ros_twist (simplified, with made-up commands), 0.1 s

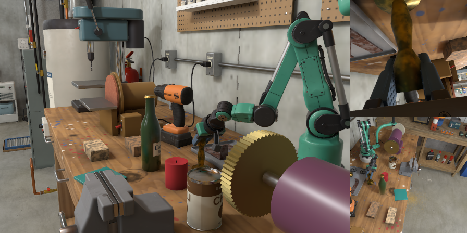R 291 -161 88, 39 -64 -66, 85 52 0, 23. Camera 207 738 376, 17 -96 -23, -98 -18 0

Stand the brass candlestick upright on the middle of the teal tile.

twist: {linear: {x: 0.008, y: 0.008, z: 0.045}, angular: {x: 0.00, y: 0.00, z: 0.00}}
gripper: {position: 0.000}
